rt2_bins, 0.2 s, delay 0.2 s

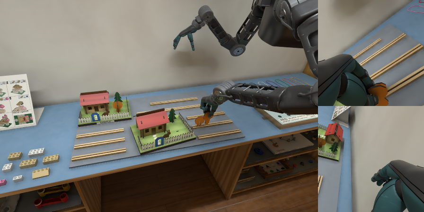R 459 -160 357, 0 0 -100, 100 0 0, 96, tips 15 -12 123, 21 106 124, 4 106 125, -13 107 122. L 258 211 142, 0 1 -100, -50 87 1, 0, tips 16 -40 124, 21 -54 124, 5 -53 122, -10 -40 67. Base. Camera 310 996 705, 21 -80 -57, -97 -26 0

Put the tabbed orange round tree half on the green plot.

0 128 128 128 128 128 128 0 128 128 128 128 128 128 128 128 128 128 128 128 162 138 130 128 129 131 255 128 128 128 128 128 128 128 128 128 128 128 128 128 128 128
